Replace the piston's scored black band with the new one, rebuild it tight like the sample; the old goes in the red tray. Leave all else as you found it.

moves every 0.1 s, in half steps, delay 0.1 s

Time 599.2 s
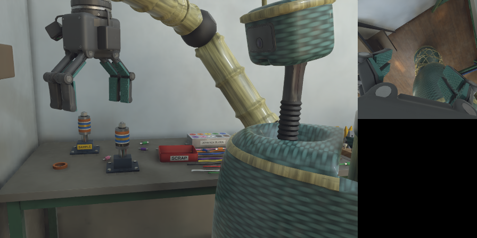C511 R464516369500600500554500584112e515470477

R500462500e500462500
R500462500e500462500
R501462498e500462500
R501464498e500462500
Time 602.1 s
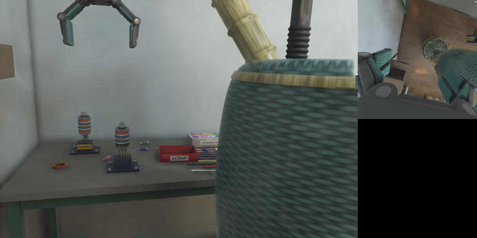C511 R459493400500600500600500504112e533429498

R486538597502588501500e542504548
R486538597500586500500e536512551
R487536595500586500500e538508543
R486538597500588500500e540502535
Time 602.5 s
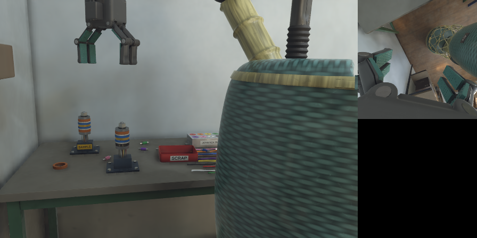C511 R457500419500600499585500447112e540431507

R487538595502588501500e533510541
R486536597503588499500e536506531
R485538599501588498500e540500519
R487538595500586500500e528512531
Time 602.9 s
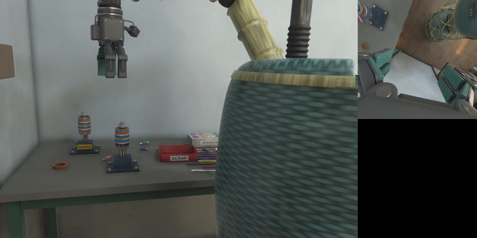C511 R454509441500600500532500405112e548433515

R487538595502586501500e528510529
R485538599502588501500e529496509
R486536597502588501500e523504517
R485536594502586501500e516514525
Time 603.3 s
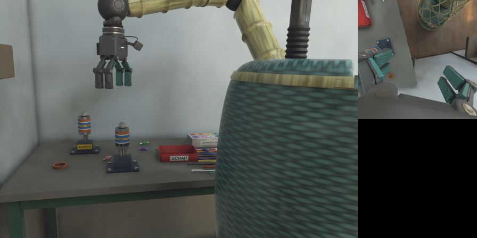C511 R451518463500600499466499406112e555434520

R485540599501586498500e514506512
R485538599501588498500e512492495
R485536594502588501500e508488489
R486536593502588501500e503506511
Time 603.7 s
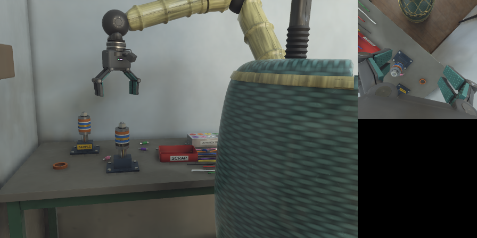C511 R449527485501600499414500449112e558435524

R484538596503588499500e499514518
R484540601503586499500
R485538594503586499500
R487532582502578501500
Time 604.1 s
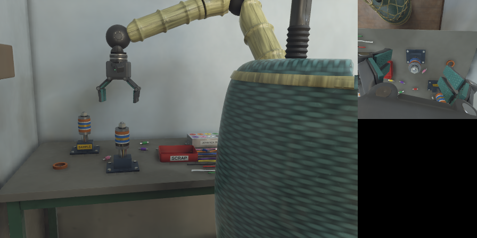C511 R446535508501600499401501514112e558437526

R488528571502566501500e488506505
R491522554502548501500e493518521
R494514536502530501500e496514516
R498506517502518501500
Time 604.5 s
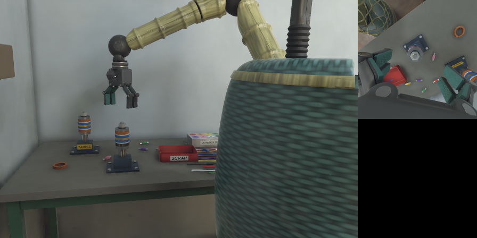C511 R444542525500600499422500563112e556439528

R498500504500508500500
R499500502501502498500
hold
R500500500500500500500
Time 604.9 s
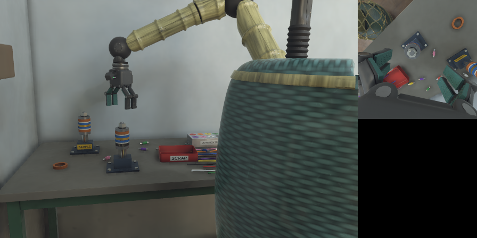C511 R443543526500600500426500567112e555439528

hold
hold
hold
R501506494500488500460
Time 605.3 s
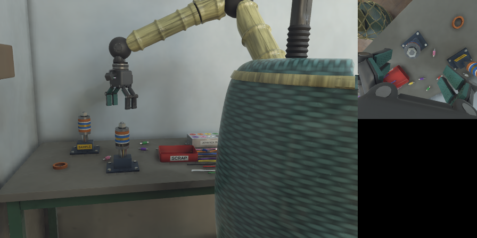C511 R443543526500600500426500567112e555439528

R503514486500474500460
R505524478500462500460
R507530474502452501500
R505534478499458502500
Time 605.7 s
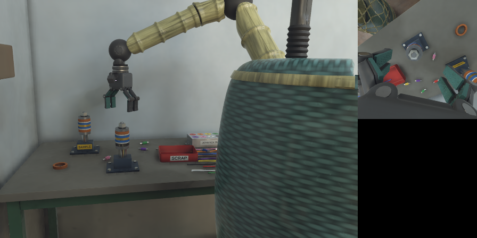C511 R444546524500600500415500553112e555441530

R505536482499468502500
R503536490500482500460
R500532496500494500460
R499518497
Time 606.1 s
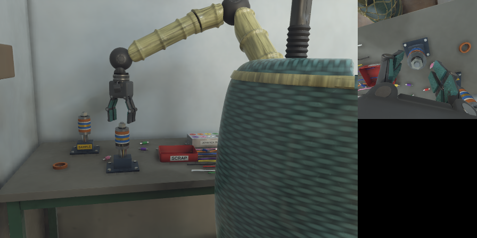C511 R445554520500600500405500530072e554445534

R500506500
hold
hold
hold
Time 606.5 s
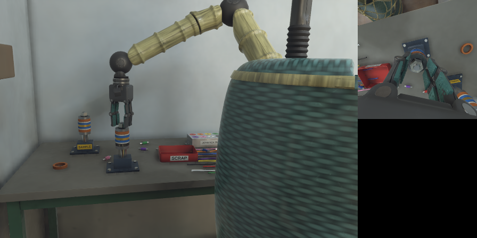C511 R445556520500600500405500530042e553446535

hold
R501498498500500500460
R501498498500500500460
R500500500500500500460
hold
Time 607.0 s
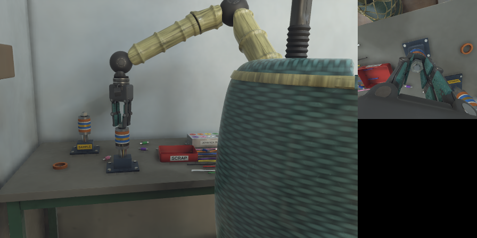C511 R445556520500600500405500530025e553446535

hold
hold
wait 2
R497500496500456500500
R497500496500412500500
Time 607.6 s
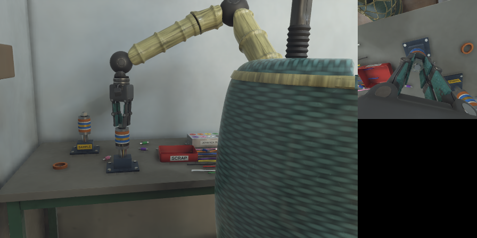C511 R445556520500600500403500526024e553446535

R499500497500398500500
R499500497499396502500
R497500496499394502500
R497500496500394500500
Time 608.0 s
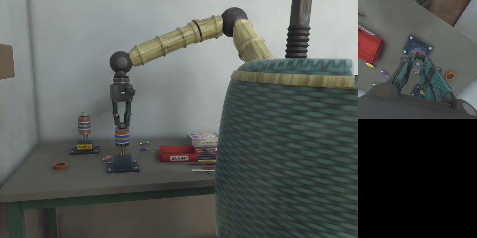C511 R445556520500600501413500451024e556455544

R496500498500396500500
R496500498498396499500
R498500499500396500500
R498500499499396502500
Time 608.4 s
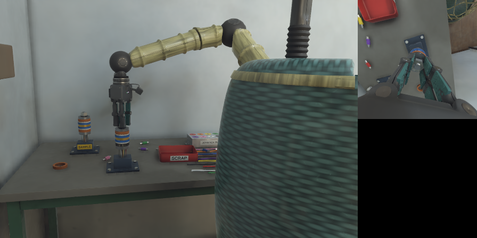C511 R445556520500600500473501404024e557465552

R498500499499394502500
R498500499499396502500
R498500499500396500500
R498498499500396500500
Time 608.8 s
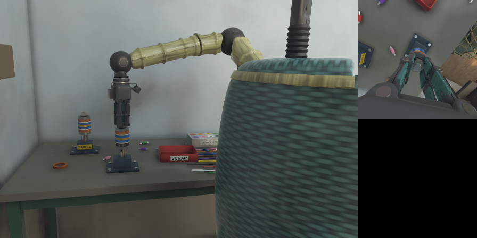C511 R445556520500600500550500414024e557473557

R498498499500396500500
R498498499500398500500
R498498499500398500500
R498498499500396500500
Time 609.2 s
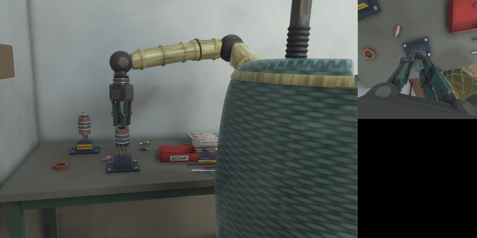C511 R445556520500600500599500485024e557481561

R498498499500396500500
R498498499500398500500
R498498499500398500500
R498498499500400500500
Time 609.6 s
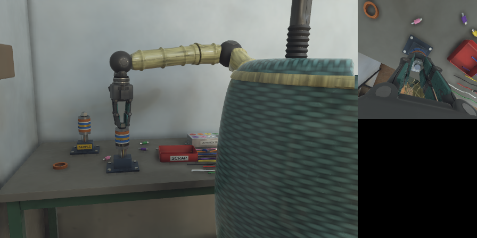C511 R445556520500600500580500560024e557487564

R498498499500416500500
R498498499500438500516e498522508
R498498499500466500500
hold
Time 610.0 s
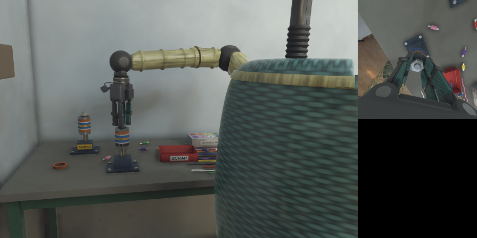C511 R445556520500600500543500590040e557491565

R501500498500498500500
R501500498500508500500
R501500498500544500500
R498500499500584500500
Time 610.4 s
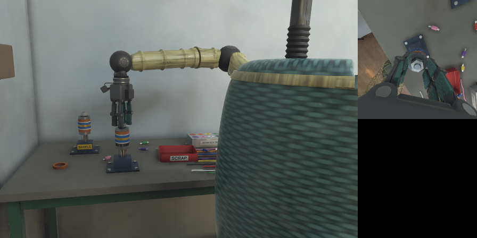C511 R445556520500600500549500587040e557491565

R498500499500600500500
R499498497500602500500
R501498498500604500500
R501498498500604500500
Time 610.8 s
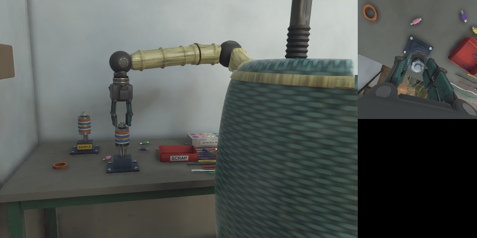C511 R445556520500600500596500530040e557486563

R500500500500602500500
R500500500500604500500
R499500497500604500500
R499498497500602500500
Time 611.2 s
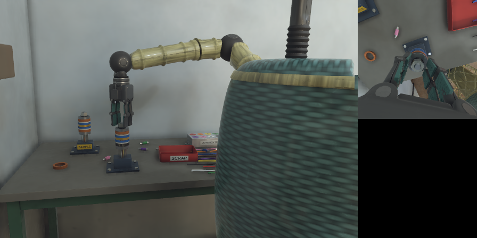C511 R445556520500600500583500444040e557478559

R501498498500602500500e502476488
R500498500500604500500
R500500500500604500500
R499498497500602500500
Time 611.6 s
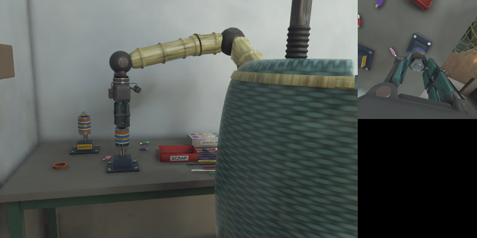C511 R445556520500600500527500404040e557473557

R499498497500604500500
R499498497500606500500
R500500500500608500500
R500500500500608500500
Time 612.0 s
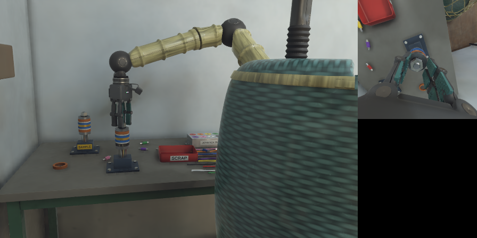C511 R445556520500600500449500414040e557465551

R499498497500608500500
R499498497500608500500
R501498498500608500500
R500500500500608500500
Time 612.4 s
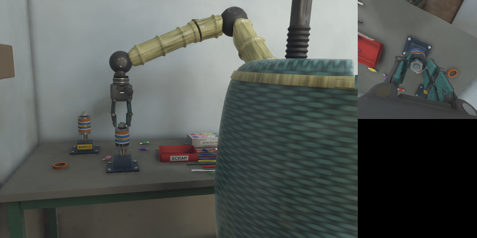C511 R445556520500600500402500480040e555455543

R500500500500608500500
R499498497500608500500
R499498497500600500500
R500498500500580500500
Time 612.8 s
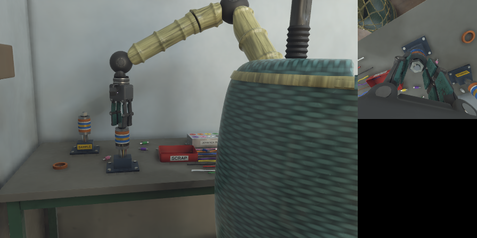C511 R445556520499600500419500559040e553444532

R500500500500554500500
R500500500501526498500
hold
hold
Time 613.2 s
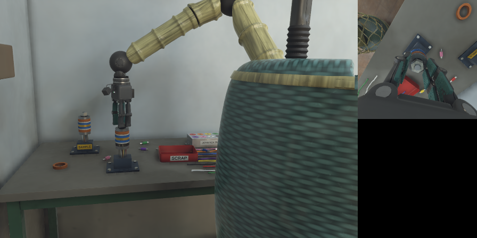C511 R445556520500600500444500583040e550438524

R500500500500498500480
hold
hold
hold
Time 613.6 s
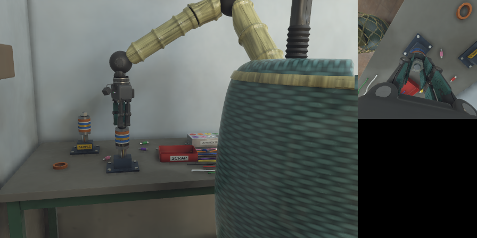C511 R445556520500600500443500582025e550438524

hold
R499500497499500502494
hold
hold
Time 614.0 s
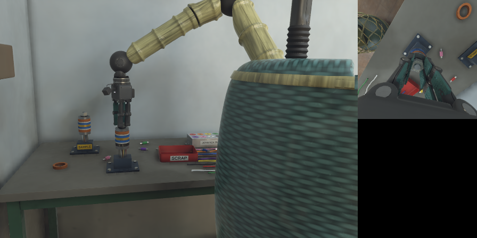C511 R445556520500600500443500582025e550438524

R497500496500454500500
R497500496500408500500
R499500497499392502500
R499500497499390502500
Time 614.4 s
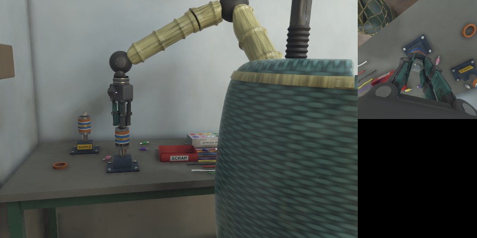C511 R445556520500600501413500550025e552442530

R499498497500388500500
R497498496498390499500
R497498496497390501500
R496498498499390502500
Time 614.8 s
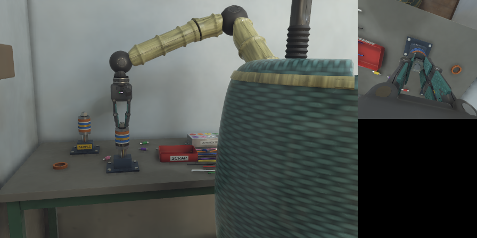C511 R445556520500600501405501469025e555454542

R498498499499390502500
R498498499499390502500
R498498499499392502500
R498498499499394502500
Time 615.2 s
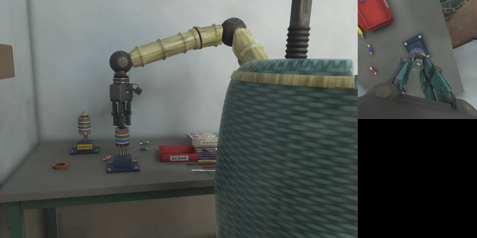C511 R445556520500600500459501409025e557464551

R498498499500394500500
R498498499500394500500
R498498499499396502500
R498498499499396502500
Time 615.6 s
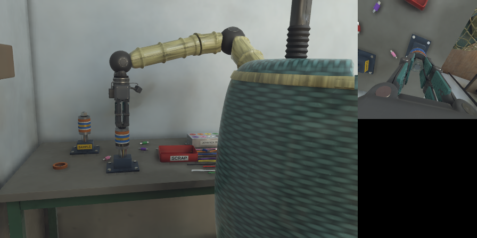C511 R445556520500600500537500407024e557472556

R498498499500396500500
R498498499500396500500
R498498499500396500500
R498498499500396500500
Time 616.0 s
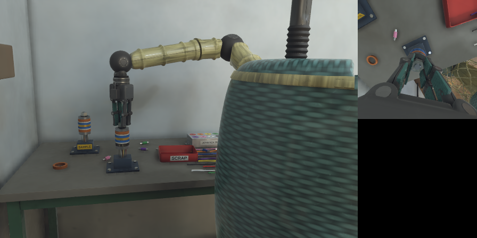C511 R445556520500600500592500461024e558479560

R498498499500396500500
R498498499500396500500
R498498499500396500500
R498498499500396500500
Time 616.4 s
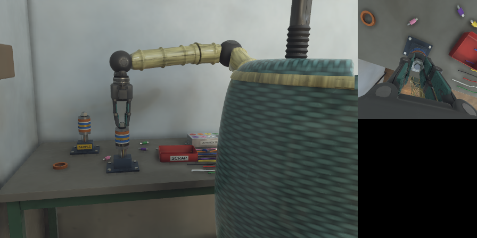C511 R445556520500600500588500548024e557487564

R498498499500404500500
R498498499500422500500
R498498499500444500515
R498498499500472500500
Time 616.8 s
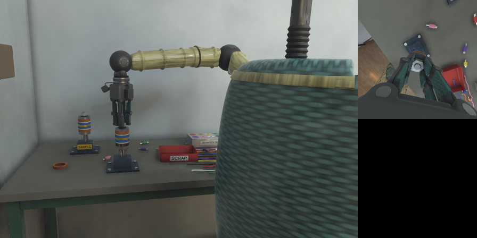C511 R445556520500600500549500587025e557490565

hold
hold
R501500498500518500500
R501500498500558500500e503494499
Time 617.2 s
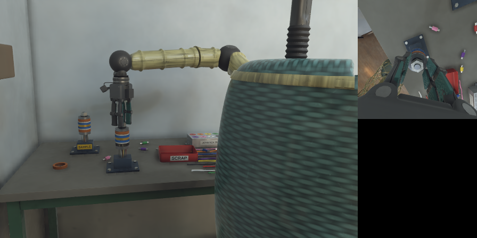C511 R445556520500600500544500590040e557491565

R501500498500590500500
R500500500500602500500
R498498499500604500500
R499498497500602500500
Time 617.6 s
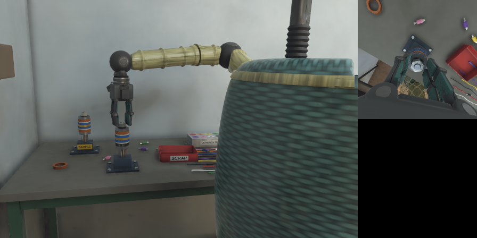C511 R445556520500600500594500533040e557486563

R501498498500602500500
R500500500500604500500
R500498500500604500500
R501498498500604500500
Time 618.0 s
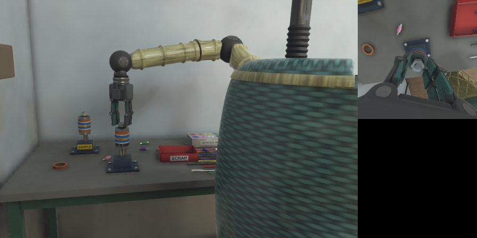C511 R445556520500600500594500465040e557481561

R499498497500604500500e502476488
R499500497500602500500
R498500499500602500500
R500498500500604500500
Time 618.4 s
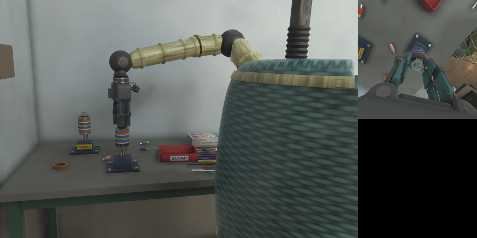C511 R445556520500600500541500409040e557475558

R501498498500604500500
R501500498500604500500
R499500497500606500500
R498498499500608500500
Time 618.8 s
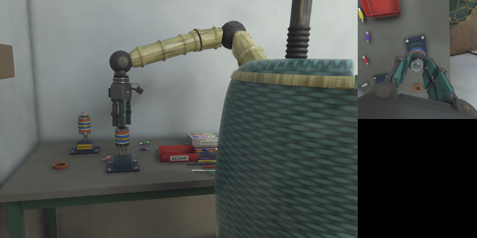C511 R445556520500600500462500407040e557467553

R500498500500608500500
R501498498500608500500
R499498497500608500500
R499500497500608500500
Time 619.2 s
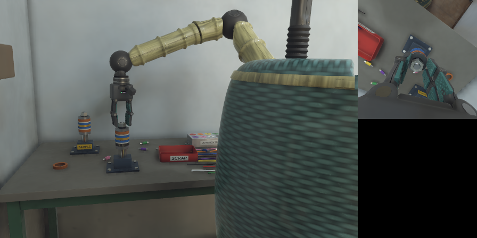C511 R445556520500600500403500476040e556455543

R500500500500608500500
R500498500500608500500
R499498497500608500500
R499498497500596500500
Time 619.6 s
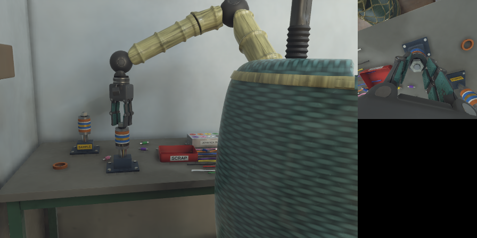C511 R445556520500600500417500556040e553444532

R498500499500574500500
R500500500500544500500
R502500501500518500500
hold
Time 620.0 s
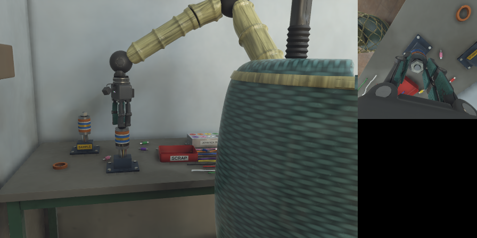C511 R445556520499600500443500582040e551439526

R499498497500498500480
hold
hold
R501500498
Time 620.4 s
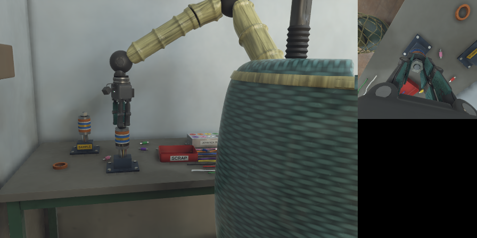C511 R445556520500600500443500582026e551439525

R499500497500500500500
hold
R499500497500500500494
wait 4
R497500496500454500500
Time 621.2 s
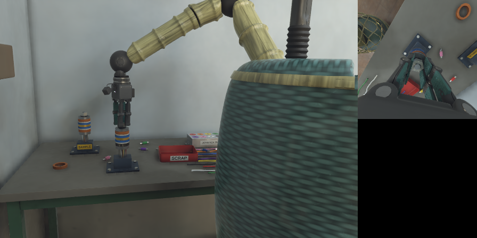C511 R445556520500600500443500582025e551439525

R497500496500406500500
R499500497497392501500
R499500497497390501500
R497500496500390500500
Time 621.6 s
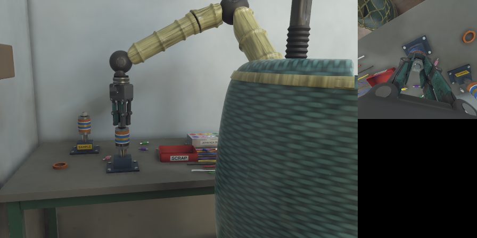C511 R445556520500600501409500540024e553446534

R497500496500390500500
R497500496499390502500
R498500499497390501500
R498500499497390501500
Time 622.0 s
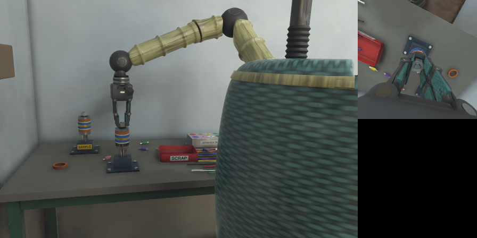C511 R445556520500600501409501459024e556457545

R498500499499390502500
R498500499499392502500
R498500499499394502500
R496500498499396502500
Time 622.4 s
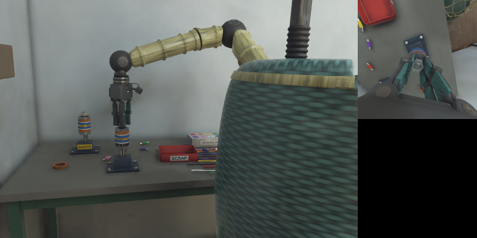C511 R445556520500600500478500402024e557469554

R498498499499396502500
R498498499500396500500
R498498499500394500500
R498498499499394502500
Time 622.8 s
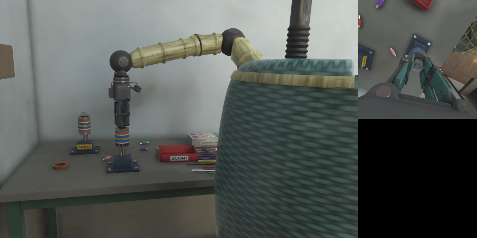C511 R445556520500600500546500411024e558475558

R498498499499396502500
R498498499500396500500
R498498499500398500500
R498498499500398500500
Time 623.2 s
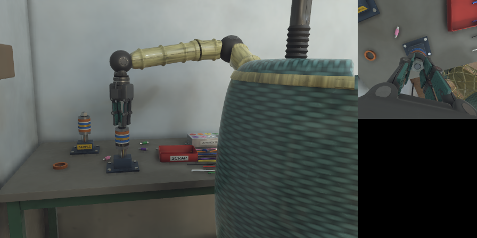C511 R445555520500600500598500481024e558483562

R498498499500396500500
R498498499500396500500
R498498499500396500500
R498498499500404500500e498532512
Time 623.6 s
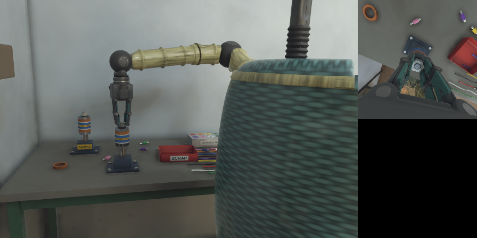C511 R445555520500600500588500548024e557487564

R498498499500422500500
R498498499499446502515
R498498499499474502500
R498498499500492500500
